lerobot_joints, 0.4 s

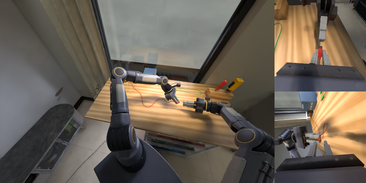R joints -10 75 -5 48 54 82 151, 574 100 110, -32 88 -34, 12 -32 -94, 24. L joints 48 56 60 92 -34 43 -58, 556 154 99, 24 -66 -71, -94 -34 0, 14. Torso joints 470. Base. Camera 28 58 702, 46 49 -75, 73 -69 0
{"right_j1.pos": -9.7, "right_j2.pos": 75.4, "right_j3.pos": -5.1, "right_j4.pos": 48.0, "right_j5.pos": 54.0, "right_j6.pos": 82.5, "right_j7.pos": 151.4, "right_grip.pos": 22, "left_j1.pos": 48.3, "left_j2.pos": 56.5, "left_j3.pos": 60.3, "left_j4.pos": 92.2, "left_j5.pos": -33.7, "left_j6.pos": 42.8, "left_j7.pos": -58.4, "left_grip.pos": 12, "t1.pos": 470.4, "forward.pos": 0.0, "left.pos": 0.0, "turn_left.pos": 0.0}

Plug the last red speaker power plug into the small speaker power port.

{"right_j1.pos": -6.2, "right_j2.pos": 74.5, "right_j3.pos": -3.0, "right_j4.pos": 44.9, "right_j5.pos": 50.5, "right_j6.pos": 86.1, "right_j7.pos": 131.3, "right_grip.pos": 22, "left_j1.pos": 49.5, "left_j2.pos": 49.9, "left_j3.pos": 55.3, "left_j4.pos": 91.2, "left_j5.pos": -31.6, "left_j6.pos": 43.9, "left_j7.pos": -48.7, "left_grip.pos": 0, "t1.pos": 470.4, "forward.pos": 0.1, "left.pos": 0.1, "turn_left.pos": 0.0}
